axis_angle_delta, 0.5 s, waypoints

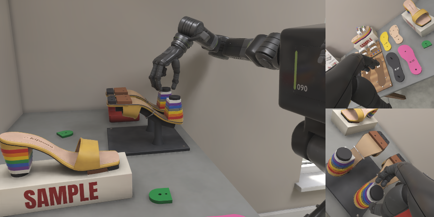R 388 -335 166, 2 0 -100, 98 22 2, 43, tips 15 17 125, 24 76 125, 6 76 125, -10 40 64, -21 39 58. L 324 264 316, 0 0 -100, -100 0 0, 96, tips 15 12 123, 21 -106 124, 4 -106 125, -13 -107 122, -28 -104 102. Base. Camera 708 534 343, -32 -91 -27, -94 33 1

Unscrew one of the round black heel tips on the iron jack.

right position: 0.0 -0.1 0.0; rotation: 0.00 0.00 -1.00 59.2; gripper: 4.4; thumb: 0.0 -0.1 0.0; index: 0.0 0.0 0.0; middle: 0.0 0.1 0.0; ring: 0.0 0.0 0.3; little: 0.0 0.0 0.2
left position: 0.0 0.0 0.0
base: -0.1 0.0 0.0
